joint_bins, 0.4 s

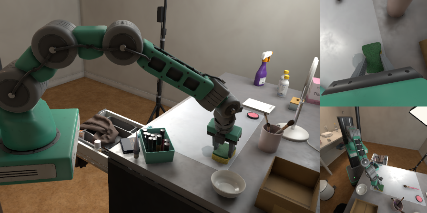R joints 5 43 30 53 -21 37 -34, 715 49 767, 27 26 -93, 71 -71 0, 48. Torso joints 482. Camera 278 -704 1358, 20 87 -45, 98 -19 7

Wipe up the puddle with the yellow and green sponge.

116 100 143 156 136 111 131 107 128
